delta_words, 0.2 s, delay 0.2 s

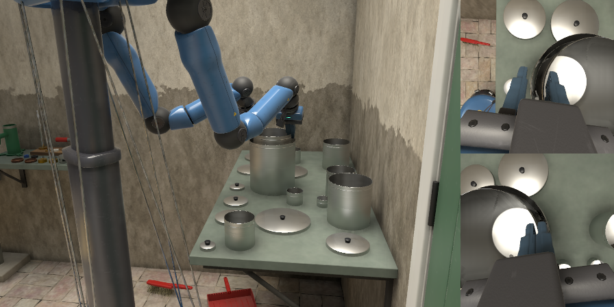R 223 356 1477, 14 86 50, 95 2 -30, 4. L 74 355 1524, 16 85 51, 95 1 -31, 29. Base. Camera 584, -1 28 96, 100 3 0

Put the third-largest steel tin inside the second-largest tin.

R right 9 down 2 near 3 tipaway 1 tipright 2 open 14 L left 4 down 3 away 1 tipaway 0 close 3 B500500500
